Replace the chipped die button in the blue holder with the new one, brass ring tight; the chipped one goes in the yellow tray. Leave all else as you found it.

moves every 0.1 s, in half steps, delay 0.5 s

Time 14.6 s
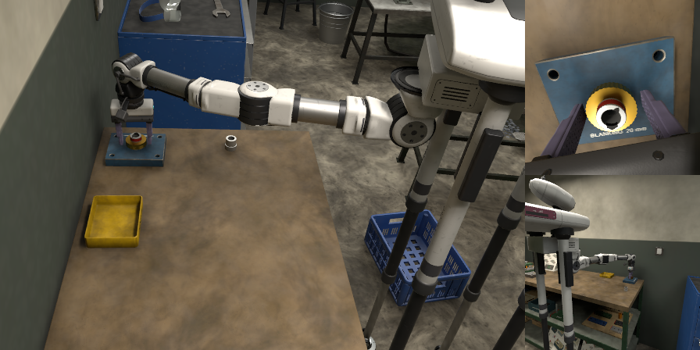C539 R427726559501600501400501497068e509665521

R500500500502618499500
R501500502501618502500
R500500500501618502500
R499500498500618500500
R500500500502618499500
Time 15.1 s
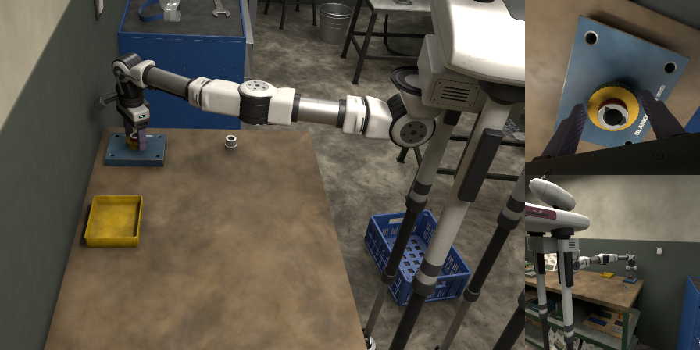C539 R427726558501600500448501585068e509665522

R500500500502618499500
R500500500502616499500
R500500500500616500500
R500500500500618500500
R499500498502618499500
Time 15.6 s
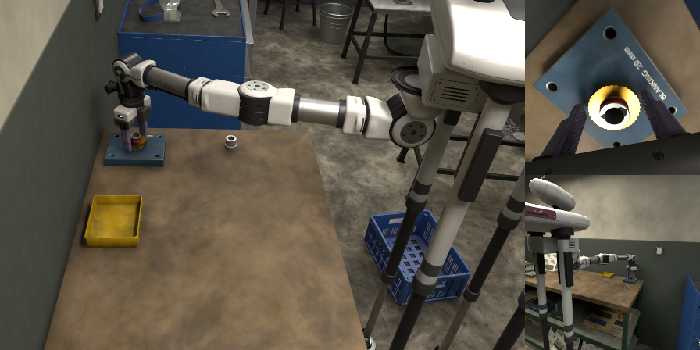C539 R427726558500600499548501588068e509665521

R500500500502618499500
R500500500502618499500
R500500500501618502500
R500500500503618500500
R500500500500618500500
